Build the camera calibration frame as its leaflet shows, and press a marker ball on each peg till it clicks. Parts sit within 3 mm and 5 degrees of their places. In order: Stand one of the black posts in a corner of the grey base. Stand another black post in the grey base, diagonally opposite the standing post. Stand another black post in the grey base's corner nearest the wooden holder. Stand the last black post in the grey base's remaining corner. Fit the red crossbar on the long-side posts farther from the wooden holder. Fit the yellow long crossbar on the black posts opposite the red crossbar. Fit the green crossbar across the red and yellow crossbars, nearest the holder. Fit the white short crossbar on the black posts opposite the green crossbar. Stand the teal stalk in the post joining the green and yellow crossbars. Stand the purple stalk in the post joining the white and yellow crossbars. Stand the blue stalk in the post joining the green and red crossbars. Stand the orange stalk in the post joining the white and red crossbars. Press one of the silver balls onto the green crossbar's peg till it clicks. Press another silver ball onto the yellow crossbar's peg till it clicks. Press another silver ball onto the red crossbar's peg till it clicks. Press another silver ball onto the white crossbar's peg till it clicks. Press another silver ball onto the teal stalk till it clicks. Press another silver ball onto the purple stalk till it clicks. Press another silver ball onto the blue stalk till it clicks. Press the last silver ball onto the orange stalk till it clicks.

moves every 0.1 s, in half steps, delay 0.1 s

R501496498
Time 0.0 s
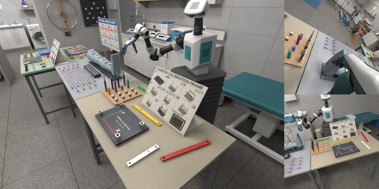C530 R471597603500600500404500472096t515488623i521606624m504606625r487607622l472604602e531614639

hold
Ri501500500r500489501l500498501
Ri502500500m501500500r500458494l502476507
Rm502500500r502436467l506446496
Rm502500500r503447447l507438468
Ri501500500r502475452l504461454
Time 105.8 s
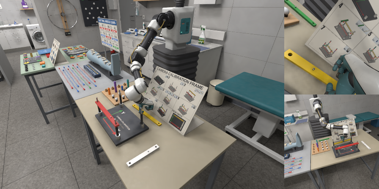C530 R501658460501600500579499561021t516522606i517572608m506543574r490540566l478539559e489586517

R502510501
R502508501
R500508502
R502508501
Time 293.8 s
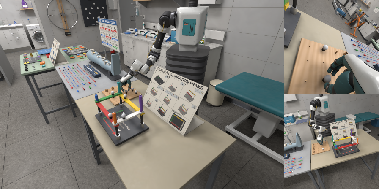C530 R462652529500600500400500491023t515527625i523565626m506565626r490540566l478539559e527604602

R501506498t500504500
Rt501506498i500495499m500496499r500500499
Rt502515495i499492497m500493497r500500497l501500497
Rt502516494i499491497m500492496
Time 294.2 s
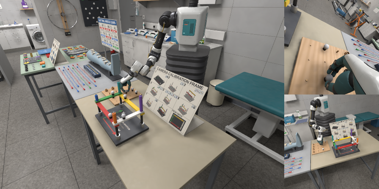C530 R462653529500600500400500491017t515530624i524562626m506562626r490540565l478539559e527605602

Rt501513496i499493498m500494497r500500497
Ri499492498m499494498r500500497l501501498
Rl501501498
R502492500t501510498i499494499m500495499r500500497l500501498
R502480500t501508498i499495499m500496499r500501497l500500498
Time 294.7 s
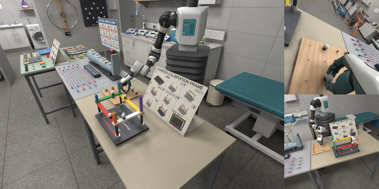C530 R462654529500600500400500491016t515531624i524561625m506561625r490540561l479540555e527605602

R500464492502498501500t501506499i499496499m500497499l500500498
R499452480500494502500t501505499i499497499m500498499l500501498
R497438462500488500500t500504499r500502499l500501499
R497426445500482500500m500499499r500501500l500500501
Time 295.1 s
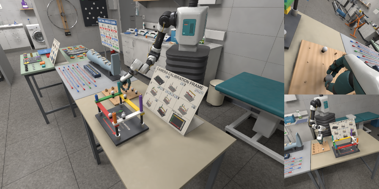C530 R462648528499600500401499490017t515530624i524561626m506561625r490541558l479541553e526605601

R495412429500478500500t500504499r500500501
R495408421502478500500i500498499r500499502l501499502
R494408419502478500500t501504499m500499500r500500502
R494406419500476500500t501503499r500500502l500500502
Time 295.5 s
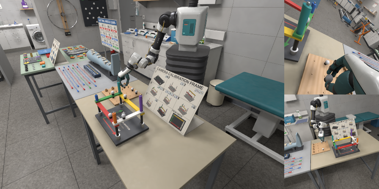C530 R461633516500600500403500477017t515529624i524561626m506562625r490541559l478540554e521606591

R495408421500476500500
R493406421500476500500l500500501
R494406419500476500500r500500501
R495406421500476500500
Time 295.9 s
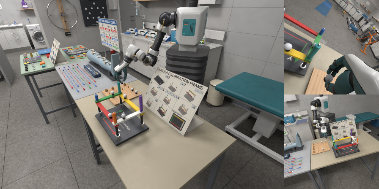C530 R459615501500600500408500462018t515529624i524562625m506562625r490541561l478540556e516605572

R495408421500478500500
R494414425500478500500
R497434437500482500500
R499464455498488500500
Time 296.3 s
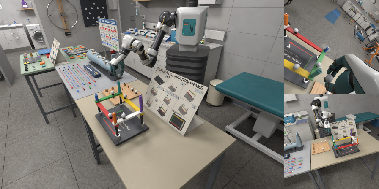C530 R457598485500600501415500448018t515529624i524562625m506562625r490541562l479540556e512599551

R502494475498494500500
R501514489
R502516500
R502510501
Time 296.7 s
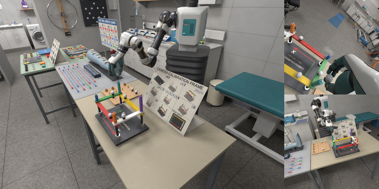C530 R457595479500600500418500443018t515529624i524562625m506562625r490541562l479540556e512596544

hold
hold
hold
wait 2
R503496503
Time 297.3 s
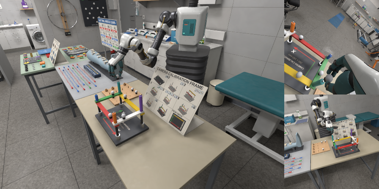C530 R457597479500600500418500443018t515529624i524562625m506562625r490541562l479540556e513597545

hold
hold
hold
Rt501505499i499497499m500498499l500499501
R504500501t501510498i499495499m500496499l501500500
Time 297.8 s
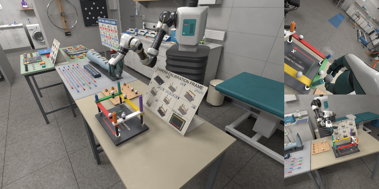C530 R457597479500600500418500443018t515529624i524562625m506562625r490541562l479540556e512597545

R502504501t502515496i498493498m500494497r499500498l500500498
R502508501i499492498l501501498
R502506501m500493497r500500497l500500498
R502506501m500494498r500501497l500501498
